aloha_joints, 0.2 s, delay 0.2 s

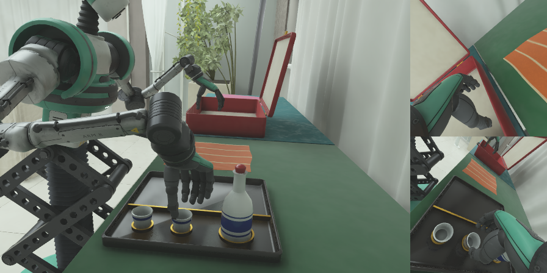R joints -3 66 23 98 103 -88 -71, 406 -428 63, 0 0 -100, 31 95 -1, 49, tips 15 14 124, 21 79 125, 4 79 125, -13 80 122, -27 82 110. L joints 12 46 17 129 49 -93 15, 457 336 125, 0 0 -100, -100 7 0, 80, tips 15 1 124, 21 -94 126, 4 -95 125, -12 -95 122, -28 -97 106. Torso joints 191. Base. Camera 450 -944 351, 0 96 -27, 100 1 4
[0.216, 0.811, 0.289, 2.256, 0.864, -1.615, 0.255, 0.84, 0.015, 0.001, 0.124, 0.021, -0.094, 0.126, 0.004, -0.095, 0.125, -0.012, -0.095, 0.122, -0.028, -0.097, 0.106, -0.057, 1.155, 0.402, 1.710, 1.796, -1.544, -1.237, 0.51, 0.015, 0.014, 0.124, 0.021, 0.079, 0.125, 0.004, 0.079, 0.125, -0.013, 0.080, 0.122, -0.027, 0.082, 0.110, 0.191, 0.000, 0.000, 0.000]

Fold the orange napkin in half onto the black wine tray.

[0.355, 0.823, 0.118, 2.177, 0.981, -1.554, 0.073, 0.62, 0.015, -0.015, 0.124, 0.021, -0.083, 0.126, 0.004, -0.085, 0.125, -0.012, -0.082, 0.122, -0.028, -0.084, 0.109, -0.045, 1.196, 0.386, 1.949, 1.824, -1.488, -1.015, 0.51, 0.015, 0.014, 0.124, 0.021, 0.079, 0.125, 0.004, 0.079, 0.125, -0.013, 0.080, 0.122, -0.027, 0.082, 0.110, 0.191, 0.000, 0.000, 0.000]
